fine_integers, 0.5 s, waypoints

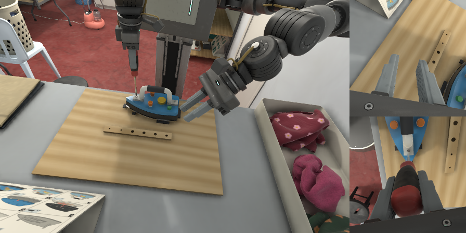R 408 -72 1025, 0 0 -100, 96 28 0, 29. L 605 141 1038, 30 -64 -71, -91 -42 0, 26. Camera 917 126 1367, -66 -3 -75, -17 98 11
40842,-7221,102511,-18851,-25106,17,2867,60548,14113,103816,21727,-13823,8963,2580

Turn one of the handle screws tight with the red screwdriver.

40902,-7276,101856,-10490,-29611,23,40,60542,14113,103849,21724,-13824,8968,2580
